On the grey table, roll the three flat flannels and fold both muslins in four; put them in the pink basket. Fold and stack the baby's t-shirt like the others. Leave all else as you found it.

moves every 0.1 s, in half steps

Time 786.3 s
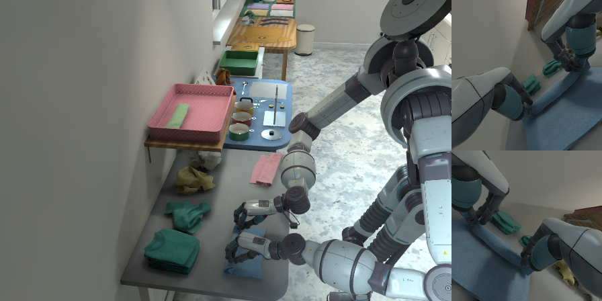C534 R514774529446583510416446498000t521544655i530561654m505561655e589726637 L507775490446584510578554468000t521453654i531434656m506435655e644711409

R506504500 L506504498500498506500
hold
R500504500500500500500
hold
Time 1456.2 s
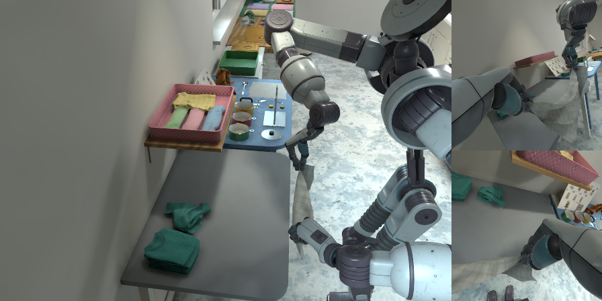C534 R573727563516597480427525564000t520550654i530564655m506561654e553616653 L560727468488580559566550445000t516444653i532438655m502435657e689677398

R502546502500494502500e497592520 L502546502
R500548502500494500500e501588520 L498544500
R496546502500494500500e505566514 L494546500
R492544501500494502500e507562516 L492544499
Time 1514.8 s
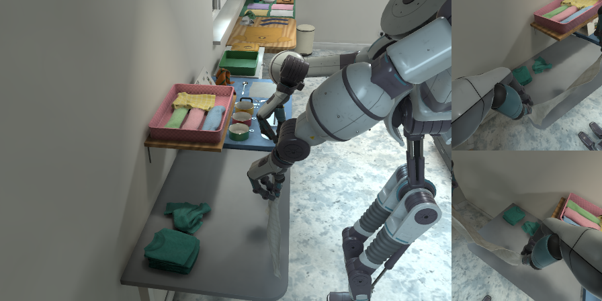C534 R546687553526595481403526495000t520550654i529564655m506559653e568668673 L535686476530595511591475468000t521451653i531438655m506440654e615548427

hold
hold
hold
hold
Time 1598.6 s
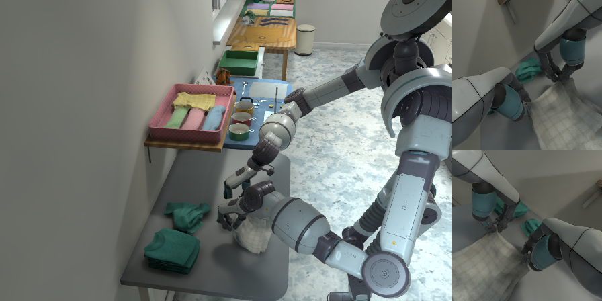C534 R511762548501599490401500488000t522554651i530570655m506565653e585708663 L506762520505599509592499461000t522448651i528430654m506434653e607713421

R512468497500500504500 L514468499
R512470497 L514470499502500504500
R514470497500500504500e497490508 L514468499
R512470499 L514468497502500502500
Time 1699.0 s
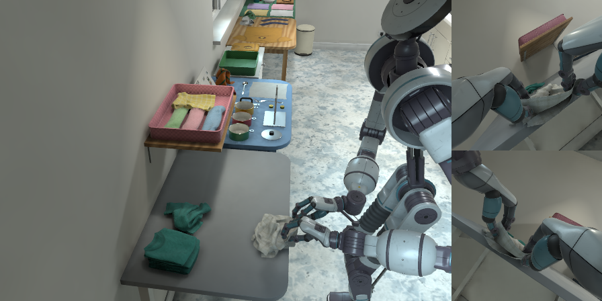C534 R573782546421560490441420493000t520547654i529564655m504561655e677744657 L560777519435571528565570472009t522456653i530427654m506427654e704721440

L497500482t500510500i500491500m500490500
L497498482t500511500i500490500m500490500
L497498482m500493500e497492486
L497498482t500501500i500499500m500500501
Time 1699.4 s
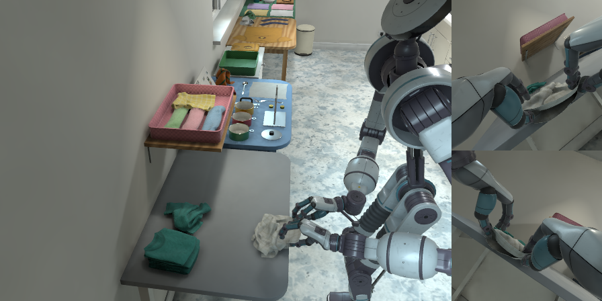C534 R573782546421560490441420493000t520547654i529564655m504561655e677744657 L559777515435571528565570472033t521469653i530415654m506415654e703719436

L499498484500500502500t500501500i500499500m500499500
L501498484t500505500i500495500m500495500
L503500484500500502500t500507500i500493500m500493499
L503498482502500502500m500495500
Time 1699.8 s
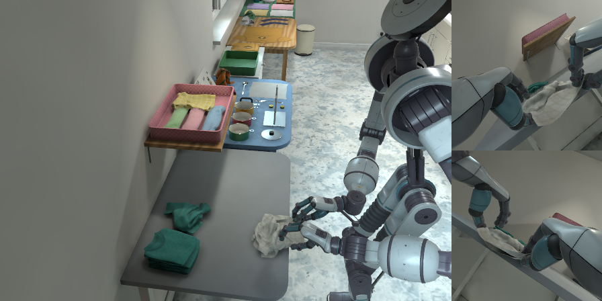C534 R573782546421560490441420493000t520547654i529564655m504561655e677744657 L559776512435570528565571472042t521473653i530411654m506411654e701716432

L503498482502500504500
L503500482
L503500484
L503500484500500502500t500502500i500498500m500498500
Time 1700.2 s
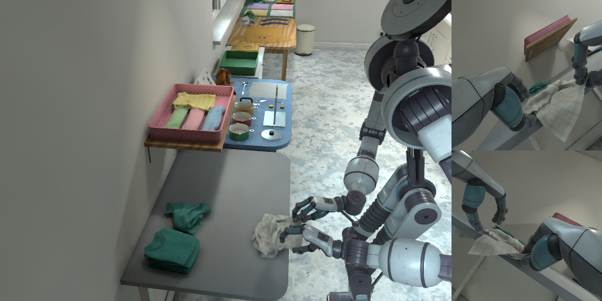C534 R573782546421560490441420493000t520547654i529564655m504561655e677744657 L560776508434569529563572473046t521475653i530409654m506409655e698712425

L503506490502500504500t500505500i500495500m500495500
L506514494502500506500t500508500i500493500m500492500
L508518495503500508500m500494500e483498489
L508518495503500508500e485500491
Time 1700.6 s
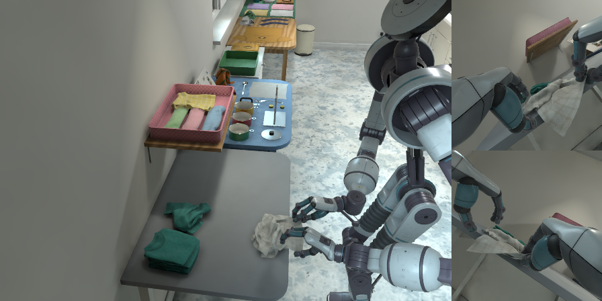C534 R573782546421560490441420493000t520547654i529564655m504561655e677744657 L561778506431566530561575474060t521482653i530402654m506401655e694710421

L508516495503500508500e483500491
L506516498503500508500e481500489
L504508498
L502506500
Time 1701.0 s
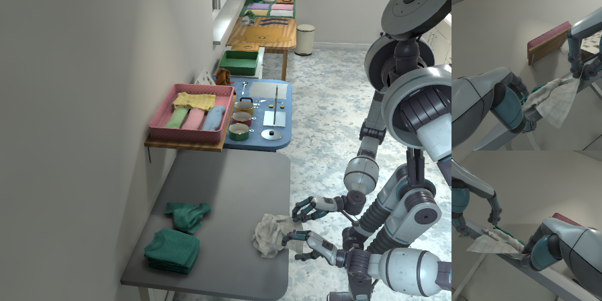C534 R573782546421560490441420493000t520547654i529564655m504561655e677744657 L562781506428562531557579475062t521483653i530401654m506401655e691710420

hold
hold
hold
L504512500t500502500i500498500m500498500
L506524502t500504500i500495500m500496500
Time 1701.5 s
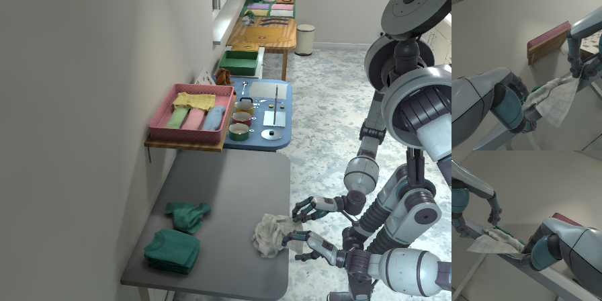C534 R573782546421560490441420493000t520547654i529564655m504561655e677744657 L562781506428562531557579475063t521484653i530401654m506400655e691710420

L508530503502500502500
L506530504
L508530501500500502500
L508530503
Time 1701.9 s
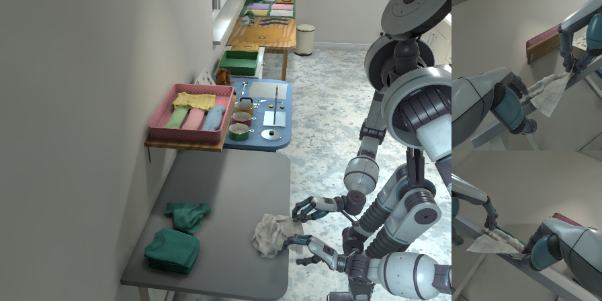C534 R573782546421560490441420493000t520547654i529564655m504561655e677744657 L564788506427561531556579476070t521487653i530397654m506397655e688712420

L505522512
L503514518
L504510522e490512507
L504510522e486510503
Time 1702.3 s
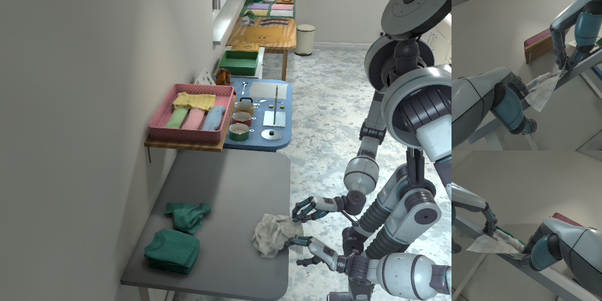C534 R573782546421560490441420493000t520547654i529564655m504561655e677744657 L565791509427561531556580476070t521487653i530397654m506397655e687715422

L504510522500500500500
L502508522t500498500i500502500m500502500
L506506522
L506504522i500503500
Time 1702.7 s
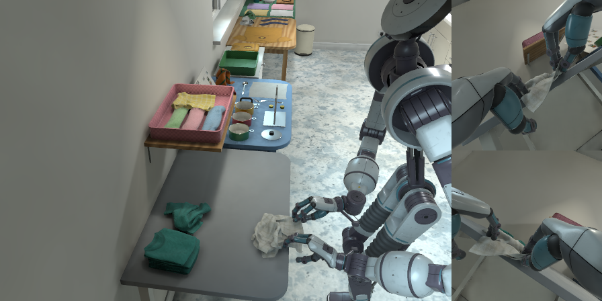C534 R573782546421560490441420493000t520547654i529564655m504561655e677744657 L565792514426560531555580476069t521486653i530396654m505397655e686717424

L506504522
L504504522i500504501m501503500
L504504522i500505501
R500500500 L503502520t500498500i500503500
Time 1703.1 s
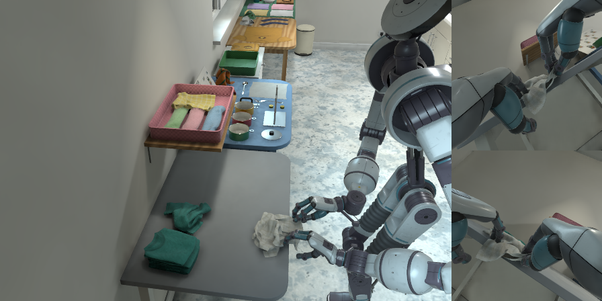C534 R573782546421560490441420493000t520547654i529564655m504561655e677744657 L566792518426560531555580477068t521485653i530396655m506397655e688719427

L505498512t500495501i500499500m500505500
L504494504m500505500
L504492500t500496500m500505500
L504490500t500501500m500501500
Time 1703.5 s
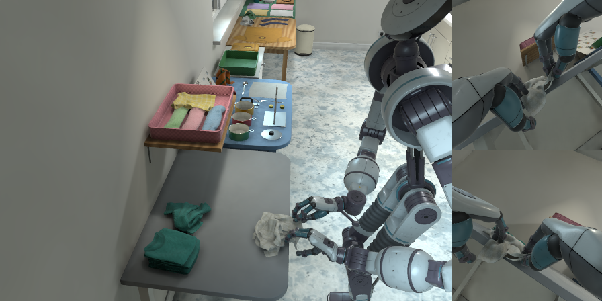C534 R573782546421560490441420493000t520547654i529564655m504561655e678744657 L567791520427560531556580476061t521480654i530395655m506401655e689719427

L504488500t501494499i500506499m500502499
L504486498t500500499i500500499m500502500e512494499
L506488498t500497500i500502500m500505500
L508488497t500498500i500504500m500505500
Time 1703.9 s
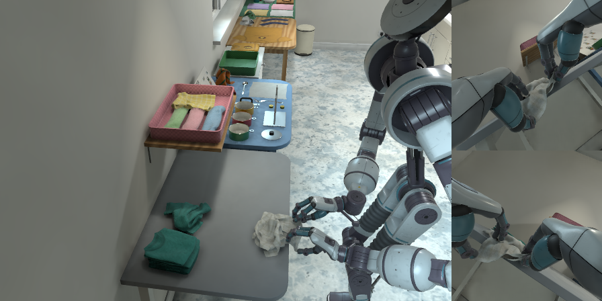C534 R573782546421560490440420493000t520547654i529564655m504561655e678744657 L568789519427561531556579476057t521478653i530397654m506404655e691718427

L510488497i500509500m500505500
L510490497t500497500i500510500m500504500
L510490499t500497500i500505500
L508488499i500504500m500503500
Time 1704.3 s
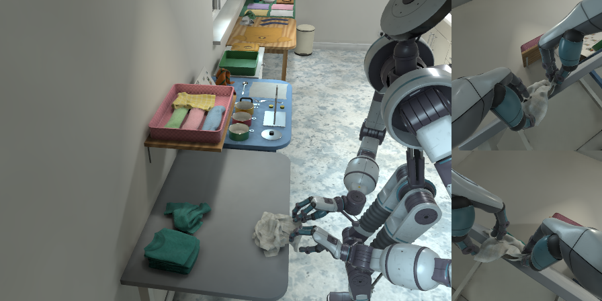C534 R573782546421560490441420493000t520547654i529564655m504561655e678744657 L570787519427561531556579476045t522475653i530408654m506410654e692716426

L510490497t500497500i500504500m500504500
L510492497t500497500i500504500m500505500
L510494497t500497500i500504500m500505500
L510494497t500497500i500504500m500505500
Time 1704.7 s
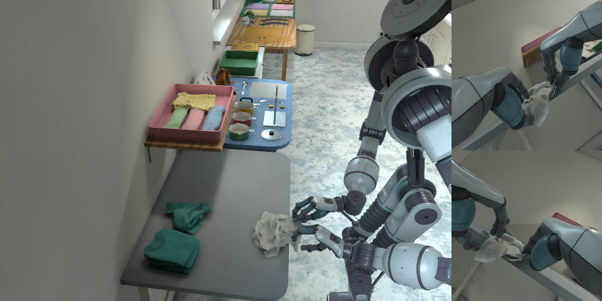C534 R573782546421560490441420493000t520547654i529564655m504561655e678744657 L572785518427561531556579476037t522471653i530413654m506415655e694714424

L508494497t500497500i500504500m500504500
L508494497t500495500i500504500m500504500
L506496498i500504500m500504500
L506498498t500495500i500504500m500504500
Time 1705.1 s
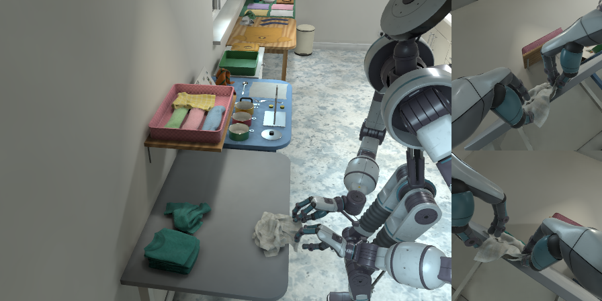C534 R573782546421560490441420493000t520547654i529564655m504561655e678744657 L574784518427561531556580476027t522467653i530418654m506421655e694712423

L504500500i500504500m500504500
L504500500t499496500i500504500m500504500
L504502498t499496500i500504500m500505500
L506502498t500496500i500505500m500505500
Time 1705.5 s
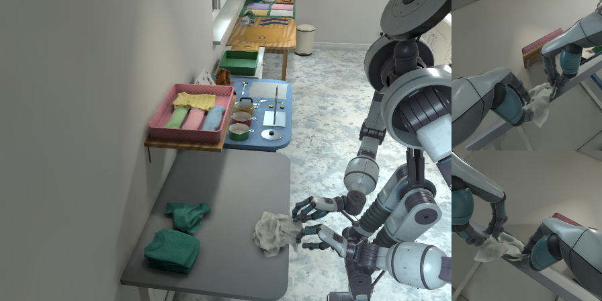C534 R573782546421560490441420493000t520547654i529564655m504561655e678744657 L574784518427561531556580476017t521462653i530423654m506426655e695712423

Lt500496500i500505500m500505500
L504502500t500496500i500505500m500505500
Lt500496500i500505500m499505500
Lt500496500i500505500m500505500
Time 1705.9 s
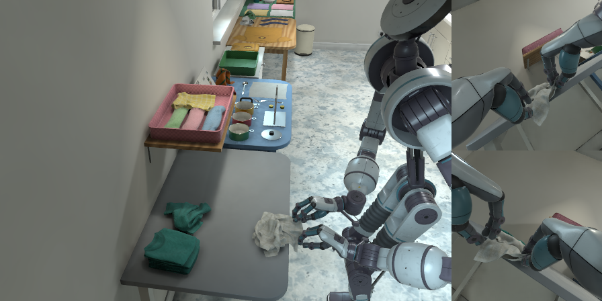C534 R573782546421560490441420493000t520547654i529564655m504561655e678744657 L575784517427561531556580476005t522457653i530429655m506433655e695712423

Lt500496500i500505500m500503500
Lt500496500i500505500
Lt500496500
Lt500495500
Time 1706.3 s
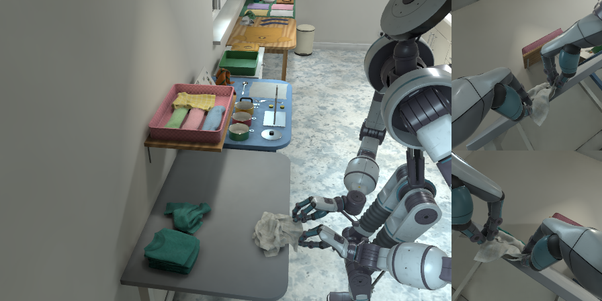C534 R573782546421560490441420493000t520547654i529564655m504561655e678744657 L575784517427561531556580476000t522452653i530435655m506436655e695712423

Lt500495499i500504499m500502499
Lt501486495i500510496m500505497
Lt501486495
Lt501491497i500507497m500501499
Lt500500499i500502499m500498501
L498498500
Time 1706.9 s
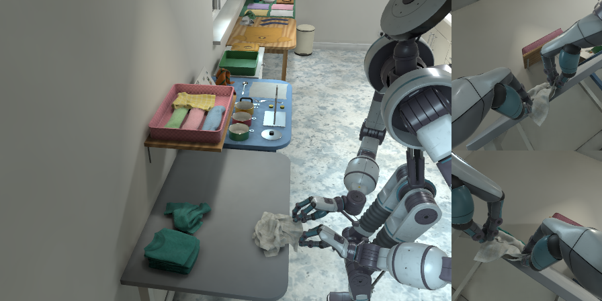C534 R573782546421560490441420493000t520547654i529564655m504561655e678744657 L575784517427561531556580476000t521449653i531435655m506438653e695712423

L492488501498500494500e517496507
L486478501495500486500
L482472503493500482500
L484472503493500482500
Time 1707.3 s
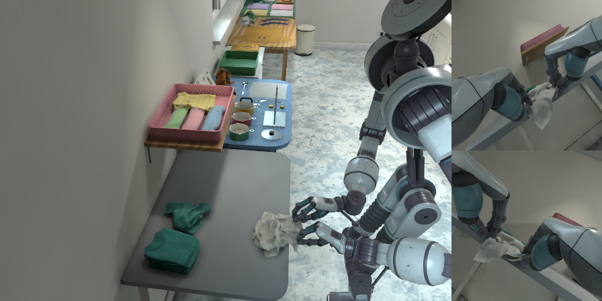C534 R573782546421560490441420493000t520547654i529564655m504561655e678744657 L573781518432567529561574474000t521451652i530436654m506437654e700711426

L482470503493500484500
L482472501493500484500
L480478503493500484500
L482486503495498486500e584548667
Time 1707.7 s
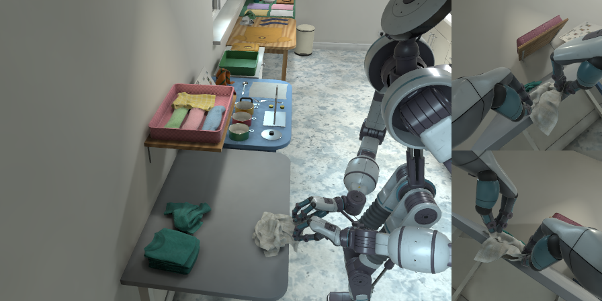C534 R573782546421560490441420493000t520547654i529564655m504561655e677744657 L569776518440576526569566470000t521451652i530436654m506437654e714716443

L484490505495498488500
L484494503493500486500
L476492504493500480500t501497500e514550671
L470492502490500477500e486552651
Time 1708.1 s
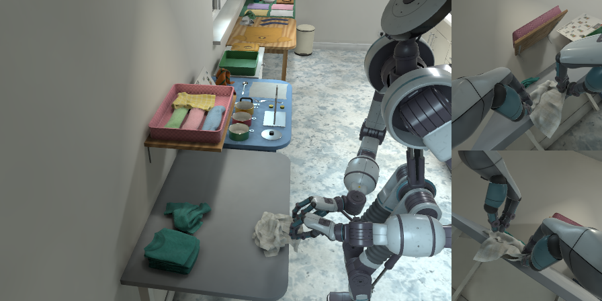C534 R573782546421560490441420493000t520547654i529564655m504561655e678744657 L566774519447582522575557467000t521451652i530436654m506437654e723725477

L478492502493498480500e481536598
L490496499i499503499e489516541
L500500498e499504510
Le500500502
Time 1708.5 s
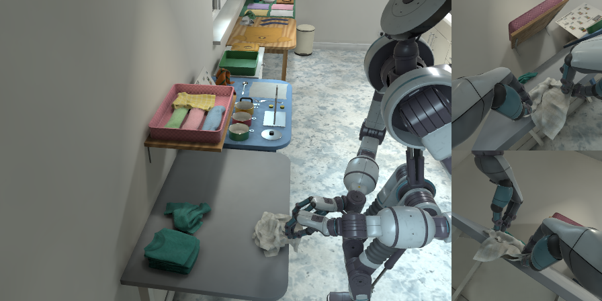C534 R573782546421560490440420493000t520547654i529564655m504561655e678744657 L563774519454587519580549466000t521450653i530435655m506437654e720730489

hold
hold
Lt500498499i500502499
hold
